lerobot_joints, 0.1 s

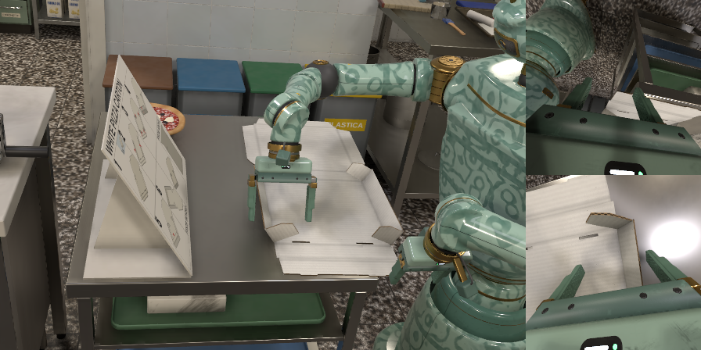R joints 98 28 -81 83 -116 89 -48, 614 -76 877, 10 35 -93, 97 -26 1, 110. L joints 104 58 -91 119 -98 85 -72, 445 171 875, -11 -40 -91, 97 -25 -1, 74. Torso joints 202. Base. Camera 1109 814 1578, -38 -77 -51, -92 39 10
{"right_j1.pos": 98.0, "right_j2.pos": 28.0, "right_j3.pos": -80.7, "right_j4.pos": 82.6, "right_j5.pos": -115.9, "right_j6.pos": 89.5, "right_j7.pos": -48.4, "right_grip.pos": 100, "left_j1.pos": 103.5, "left_j2.pos": 57.9, "left_j3.pos": -91.0, "left_j4.pos": 118.7, "left_j5.pos": -98.2, "left_j6.pos": 84.9, "left_j7.pos": -71.6, "left_grip.pos": 67, "t1.pos": 201.7, "forward.pos": 0.0, "left.pos": 0.0, "turn_left.pos": 0.0}

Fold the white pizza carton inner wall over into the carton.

{"right_j1.pos": 98.1, "right_j2.pos": 27.8, "right_j3.pos": -80.8, "right_j4.pos": 82.5, "right_j5.pos": -115.9, "right_j6.pos": 89.7, "right_j7.pos": -48.4, "right_grip.pos": 100, "left_j1.pos": 103.6, "left_j2.pos": 57.9, "left_j3.pos": -91.1, "left_j4.pos": 118.6, "left_j5.pos": -98.2, "left_j6.pos": 85.1, "left_j7.pos": -71.9, "left_grip.pos": 67, "t1.pos": 201.7, "forward.pos": 0.1, "left.pos": 0.0, "turn_left.pos": 0.0}
